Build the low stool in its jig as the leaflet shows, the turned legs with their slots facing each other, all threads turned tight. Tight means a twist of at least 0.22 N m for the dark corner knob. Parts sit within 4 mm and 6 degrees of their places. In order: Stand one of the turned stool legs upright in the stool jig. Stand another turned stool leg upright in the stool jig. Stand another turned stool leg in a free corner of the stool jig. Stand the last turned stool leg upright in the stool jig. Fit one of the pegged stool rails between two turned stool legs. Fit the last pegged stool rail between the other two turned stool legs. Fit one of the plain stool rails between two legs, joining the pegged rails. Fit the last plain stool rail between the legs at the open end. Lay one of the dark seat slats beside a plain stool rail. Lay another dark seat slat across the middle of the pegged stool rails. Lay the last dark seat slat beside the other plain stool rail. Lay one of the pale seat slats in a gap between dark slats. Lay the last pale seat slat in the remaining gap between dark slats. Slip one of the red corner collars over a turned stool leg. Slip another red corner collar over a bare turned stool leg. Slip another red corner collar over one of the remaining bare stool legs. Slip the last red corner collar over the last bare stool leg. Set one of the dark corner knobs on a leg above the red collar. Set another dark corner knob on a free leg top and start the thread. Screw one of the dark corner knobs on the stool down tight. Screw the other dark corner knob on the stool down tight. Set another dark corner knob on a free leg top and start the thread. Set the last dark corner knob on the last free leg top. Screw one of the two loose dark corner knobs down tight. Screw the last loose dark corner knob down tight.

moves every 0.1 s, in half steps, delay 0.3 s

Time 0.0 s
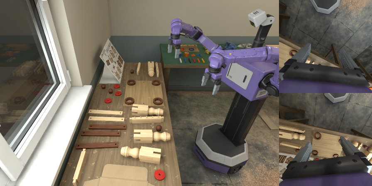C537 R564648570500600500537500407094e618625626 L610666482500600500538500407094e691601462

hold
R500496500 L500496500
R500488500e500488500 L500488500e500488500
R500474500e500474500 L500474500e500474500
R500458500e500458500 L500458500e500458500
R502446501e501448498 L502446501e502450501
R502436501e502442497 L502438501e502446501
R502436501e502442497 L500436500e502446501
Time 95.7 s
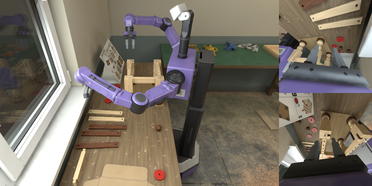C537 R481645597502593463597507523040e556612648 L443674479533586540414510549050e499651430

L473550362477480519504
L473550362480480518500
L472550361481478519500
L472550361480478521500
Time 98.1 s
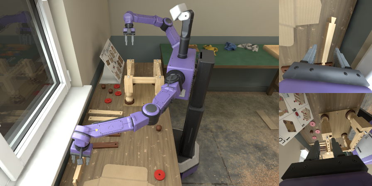C537 R480643606501590457600500503040e558614650 L425711383478597500403478502057e514658417

L495528501
L496514500
hold
L500500500499500502460
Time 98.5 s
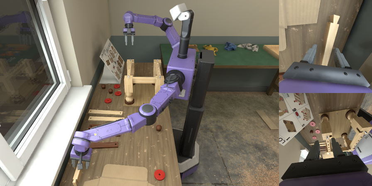C537 R480643606501590457600500503040e558614650 L423720383478597501403478501057e511661420

L500498500499500502460
L500500500500500500462
L500500500
hold
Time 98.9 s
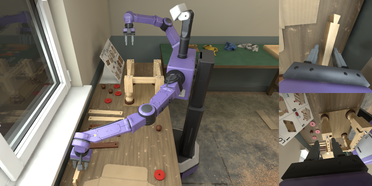C537 R480643606501590457600500503040e558614650 L423721383477597500403477501030e510661420

hold
L506478501
L511454505
L519422519498504499500
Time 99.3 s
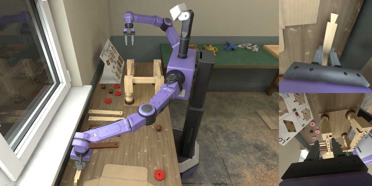C537 R480643606501590457600500503040e558614650 L423721383477597500403477501021e510661420

L527402540497508498500
L530398570497516498500
L530408593496522495500
L529420611496528495500
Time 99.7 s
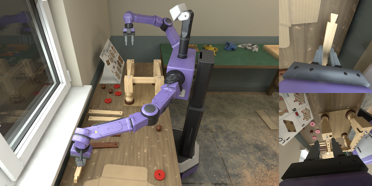C537 R480643606501590457600500503040e558614650 L424713385477597500403477502021e514659418

L527428622495530492500
L527432626495532492500
L526434628495532492500
L526436628496532495500
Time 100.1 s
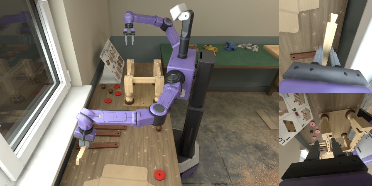C537 R480643606501590457600500503040e558614650 L429698400479598500403479515021e522655413

L527438629496530495500
L527440629496530495500
L528442631497530493500
Re500500500 L528444631497528493500e459502522
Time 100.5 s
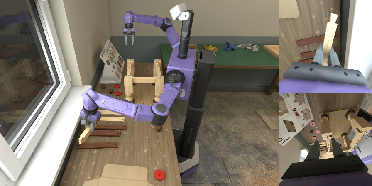C537 R480643606501590457600500503040e558614650 L433687422482598500407483533021e524654412

L529448634496528495500e451502527
L530452633496528495500e448502532
L531454634496528495500
L532456636498526496500
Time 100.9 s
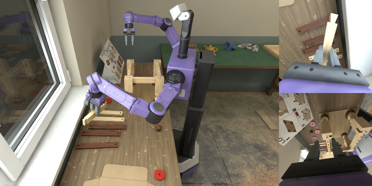C537 R480643606501590457600500503040e558614650 L437677443485599501413487548021e520653414

L532458636498526496500
L534460637498524496500
L533460635497524498500
L535462636497524498500e449452558
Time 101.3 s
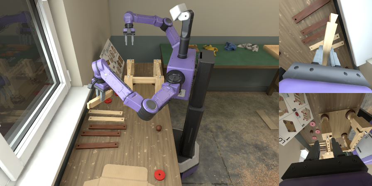C537 R480643606501590457600500503040e558614650 L442670466487599500422490561021e511652420

L536464634498524499500
L539466633499524497500
L540468634499524497500
L544470632499524497500
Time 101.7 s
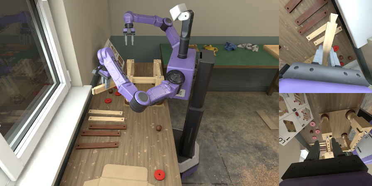C537 R480643606501590457600500503040e558614650 L447663489489599500431493572021e501647428

L550472631499526497500
L557474630499526497500
L563478627498526496500
L570482624499528497500
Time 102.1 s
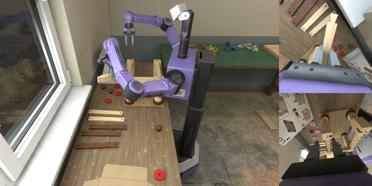C537 R480643606501590457600500503040e558614650 L454658511491600500442494581021e493638441

L574486622499528497500
L580490619500528496500e484478596
L584494616500528496500e488484598
L590496613500528496500e492488598
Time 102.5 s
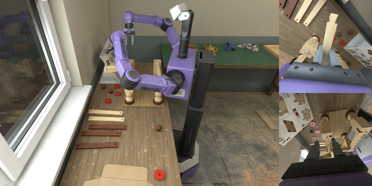C537 R480643606501590457600500503040e558614650 L464654533493600500455497589021e488631455

L595500609500530496500e498490599
L597502606500530496500e503492600
L600504605500530496500e509494601
L600502605500528496500e516496605
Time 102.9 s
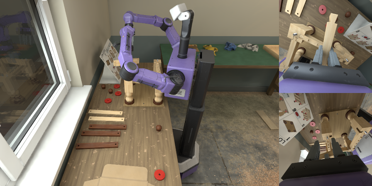C537 R480643606501590457600500503040e558614650 L478653553495600500470499595021e486627472

L599504602500528496500
L594514596500528496500
L584524586500524496500
L559536561502518497500
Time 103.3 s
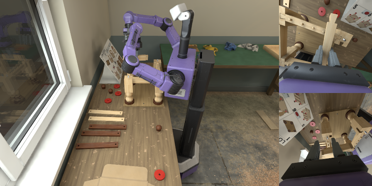C537 R480643606501590457600500503040e558614650 L495654571497600500487500599021e487625489

L534540537e501534538
L514532515
L504520505
hold
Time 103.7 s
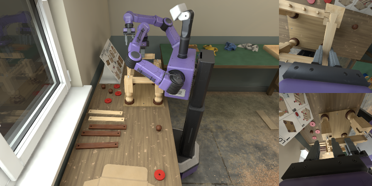C537 R480643606501590457600500503040e558614650 L507658584499600499500501600021e491626505

hold
hold
L500500500
hold
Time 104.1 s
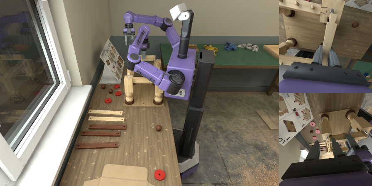C537 R480643606501590457600500503040e558614650 L508662585499600500501500600021e490630507

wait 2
L503504495
L505510491499502497500
L505514491
L503516495
hold
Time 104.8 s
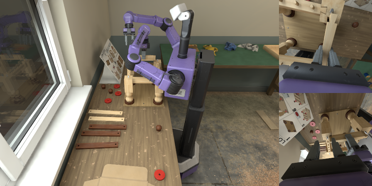C537 R480643606501590457600500503040e558614650 L508662585499600500501500600021e490630507

L500506500
hold
hold
hold
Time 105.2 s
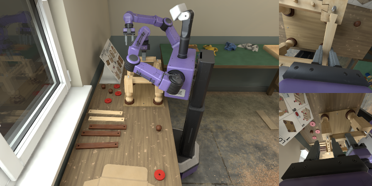C537 R480643606501590457600500503040e558614650 L509665584501600500502500600021e489632506

L501512498
L501524498
L501536498
L500540500e490534501
L500536500
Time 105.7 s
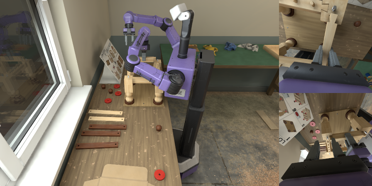C537 R480643606501590457600500503040e558614650 L509665585501600500502500600021e489632506

L500528500
L500516500
hold
hold
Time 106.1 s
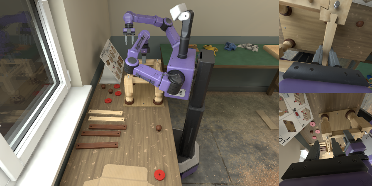C537 R480643606501590457600500503040e558614650 L509672584501600500502500600021e487637506

hold
L500500500500500500500
hold
hold
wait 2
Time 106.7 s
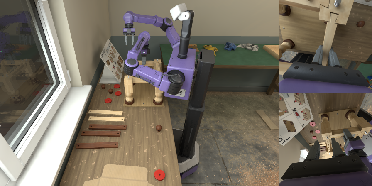C537 R480643606501590457600500503040e558614650 L509673584500600500502500600021e487638506

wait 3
L500500500500500500519
hold
L500502500
hold
hold
L501488498
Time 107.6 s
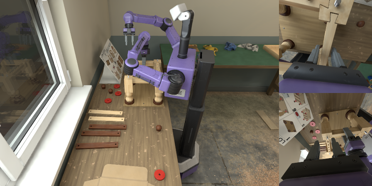C537 R480643606501590457600500503040e558614650 L509673585500600500502500600040e487638506

L501468498
L491444488
L480424471
L461430444e494460445
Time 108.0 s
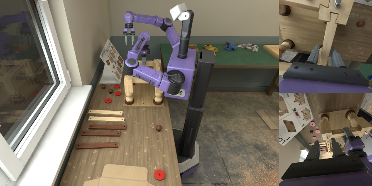C537 R480643606501590457600500503040e558614650 L509673585500600500502500600040e487638506

L443454416e480484418
L429480396e472506396
L423496388e472518387
L422500385
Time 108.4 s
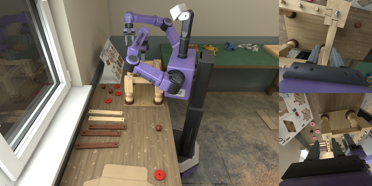C537 R480643606501590456600500503040e558614650 L506663581500600500502500600040e488631502

L424500386498500499503
L424498386
L423498388498500499504e504518393
L421498387
